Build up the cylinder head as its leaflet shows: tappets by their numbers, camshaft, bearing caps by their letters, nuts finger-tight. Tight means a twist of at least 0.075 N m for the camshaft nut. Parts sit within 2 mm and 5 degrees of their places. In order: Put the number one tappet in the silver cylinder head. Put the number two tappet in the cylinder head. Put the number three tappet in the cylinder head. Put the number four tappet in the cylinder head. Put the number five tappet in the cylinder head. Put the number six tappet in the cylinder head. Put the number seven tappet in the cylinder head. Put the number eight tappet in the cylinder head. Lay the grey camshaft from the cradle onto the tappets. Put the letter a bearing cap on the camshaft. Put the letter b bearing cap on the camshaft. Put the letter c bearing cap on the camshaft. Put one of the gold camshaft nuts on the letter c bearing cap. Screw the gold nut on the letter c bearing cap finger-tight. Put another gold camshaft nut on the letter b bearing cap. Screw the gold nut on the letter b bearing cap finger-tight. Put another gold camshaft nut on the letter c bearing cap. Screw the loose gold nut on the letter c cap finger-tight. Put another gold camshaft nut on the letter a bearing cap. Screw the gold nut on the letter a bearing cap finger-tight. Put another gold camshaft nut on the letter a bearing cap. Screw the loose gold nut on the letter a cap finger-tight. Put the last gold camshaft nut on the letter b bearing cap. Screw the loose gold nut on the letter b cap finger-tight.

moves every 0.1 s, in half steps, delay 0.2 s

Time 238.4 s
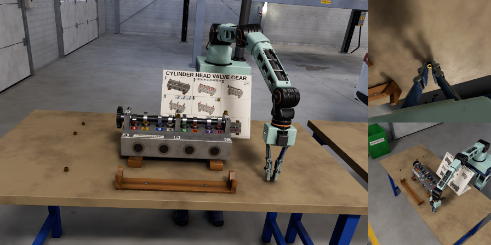C523 R586630472501599489600499500012e565523557

R456394535502430499500
R449394542503426501500e424404530
R444400545503426501500
R440404547503426501500
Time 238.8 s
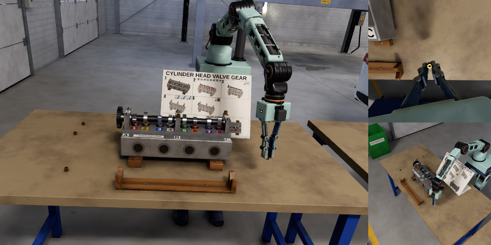C523 R578609479506599490589500546012e552501562

R438406551503426501500
R436412555503428501500
R429426560503428501500
R423446564503428501500
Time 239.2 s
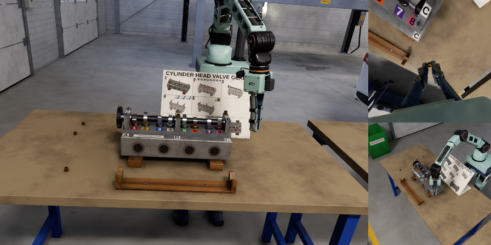C523 R564588490509599494551501586012e536485572

R425484565502434499500
R433518557502442499500
R459534535503462501500
R483532514501480502500
